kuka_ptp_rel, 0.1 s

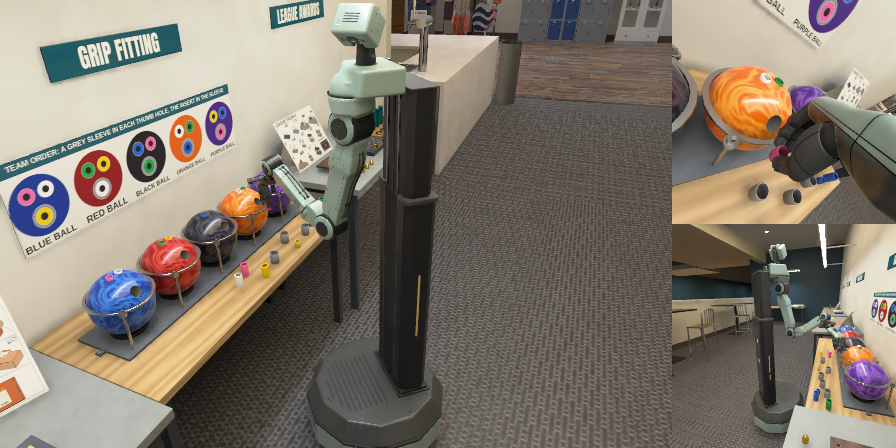R joints 59 10 115 -18 -89 21, 309 -487 190, -3 -6 -100, 7 -100 5, 15, tips 20 39 148, 31 72 150, 8 74 149, -14 52 67. Torso joints 660. Base. Camera 552 1426 1100, -24 -85 -48, -96 29 -4

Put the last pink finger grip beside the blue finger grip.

PTP_REL {A1 -2.89, A2 1.41, A3 -0.22, A4 -1.79, A5 -1.68, A6 0.89}
GRIP(0.7)
